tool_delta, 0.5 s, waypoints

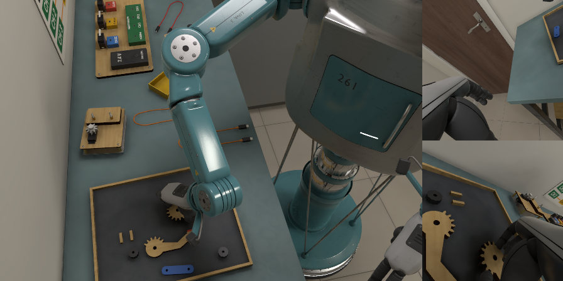R -77 801 361, 0 100 0, -80 0 60, 25, tips 16 20 106, 16 75 107, 6 43 65. L 316 664 196, 0 100 0, 62 0 79, 96, tips 15 12 123, 21 -106 124, 4 -106 125. Base. Camera 814, 0 81 58, 100 0 0

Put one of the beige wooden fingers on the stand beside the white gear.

R500500482500500500485t501506498i501492498m500501498 B500500500
